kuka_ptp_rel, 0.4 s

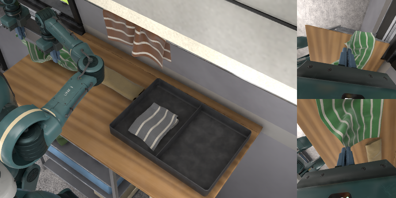R joints 89 -5 -86 73 88 -94 -8, 441 105 136, 1 0 -100, 100 -8 1, 3. L joints 112 61 -115 104 99 -82 -50, 448 315 138, 1 0 -100, 100 0 1, 3. Torso joints 381. Base. Camera -254 -878 1290, 50 38 -78, 60 -80 0

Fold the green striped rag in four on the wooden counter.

R: PTP_REL {A1 4.60, A2 5.43, A3 6.14, A4 12.35, A5 5.36, A6 -6.32, A7 5.14}
R: GRIP(0.0)
L: PTP_REL {A1 7.25, A2 3.93, A3 5.19, A4 9.02, A5 5.10, A6 -9.47, A7 6.15}
L: GRIP(0.0)
